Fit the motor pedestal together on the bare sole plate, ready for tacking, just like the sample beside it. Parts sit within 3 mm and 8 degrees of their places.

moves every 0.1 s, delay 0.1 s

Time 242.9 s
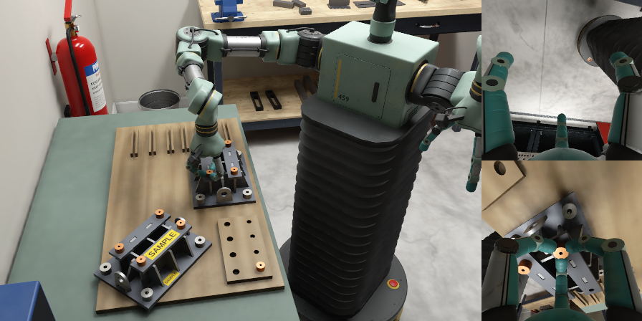C537 R477701505500600500437500578016t500483631i513507632m486508632e464632574 L615641441500600500424500565142t500582647i571459647m429459647e679610445

Rt500503498i495497497m506497497
R500498501t500501500i499500500m500500501
Rt500498500i501501500m499501500
R501496501t500497500i502501500m498501500
R501489500t500496499i503502499m497502499
R503481497t500492500i509505499m493504499
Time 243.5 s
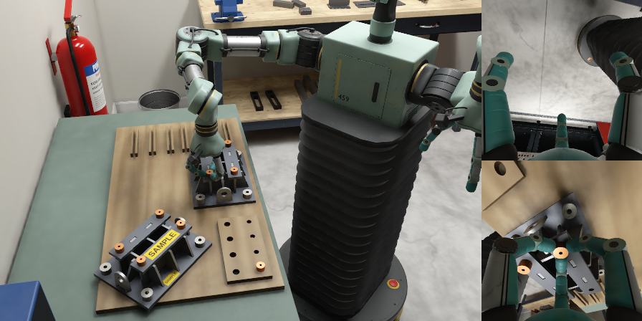C537 R477701505500600500437500578020t500480632i515508632m484509633e464631574 L615641440500600500424500565142t500582647i571459647m429459647e679610445

R508476485t500492501i510506500m491505500
R515478473t500494501
R521484459
R525491451
R527497447m500501500
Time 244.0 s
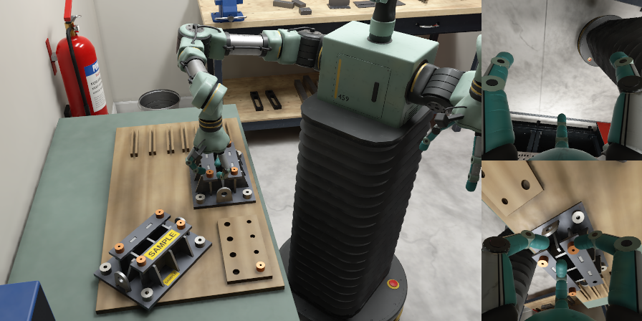C537 R482692494500600500437500578041t500472632i525514632m475514632e468626560 L615641441500600500424500565142t500582647i571459647m429459647e679610445

R527501446
R527505446
R527508447
R526511448
R526512448
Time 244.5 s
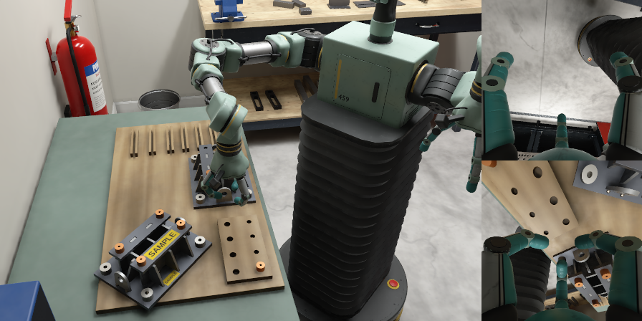C537 R494694470500600501437500578041t500471632i525514632m475515632e479628539 L615641440500600500424500565142t500582647i571459647m429459647e679610445

R526515448
R526517450
R523519455
R520520459
R516522467
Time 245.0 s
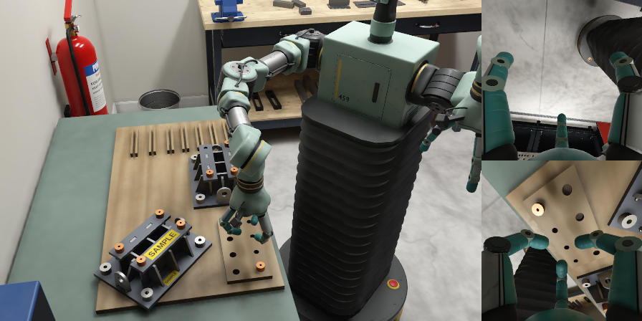C537 R507702444500600501437500578041t500471632i525514632m475515632e505637513 L615641440500600500424500565142t500582647i571459647m429459647e679610445

R512523476
R508519486
R504510495
hold
hold
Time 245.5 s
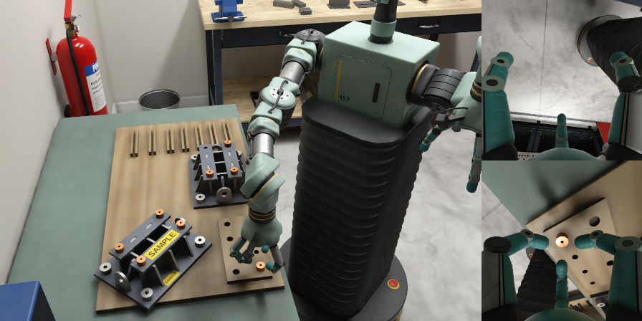C537 R511711434500600500437500578041t500471632i525514632m475515632e522645504 L615641440500600500424500565142t500582647i571459647m429459647e678610445

hold
hold
hold
R501506505t500505500i497498500m503498500
R501512505i496498500m504497500
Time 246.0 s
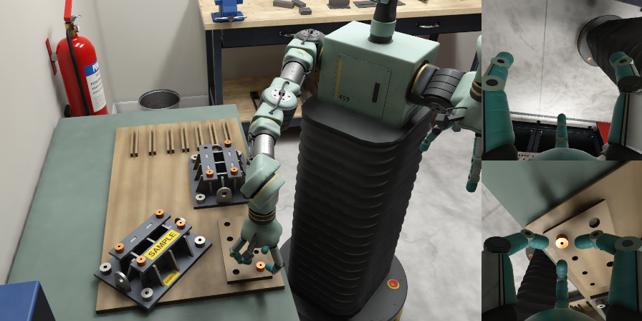C537 R511711434500600500437500578040t500473632i524514632m476514632e522646504 L615641440500600500424500565142t500582647i571459647m429459647e678610445

R501515506t500505500i496498500
R501512505t500503500i496498500m504498500
R501508504t500502500i496498500m504498500
R501504504t500502500i496498500m504498500
Rt500503500i496498500m504498500
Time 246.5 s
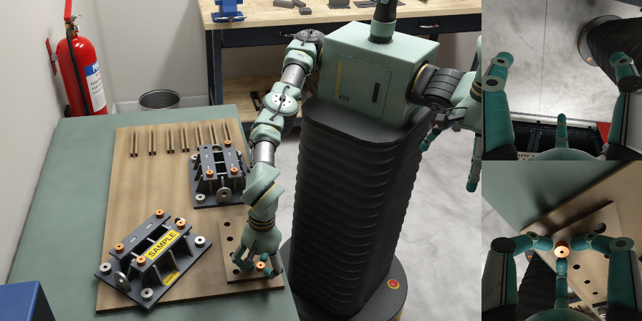C537 R511717434500600500437500578027t500478632i518511632m482511632e524649504 L615641440500600500424500565142t500582647i571459647m429459647e678610445

Rt500503500i496498500m504498500
Rt500504500i496498500m504498500
Rt500504500i496497500m504497500
Rt500504500i501500500m499500500
Rt500499500i499499499m501499499
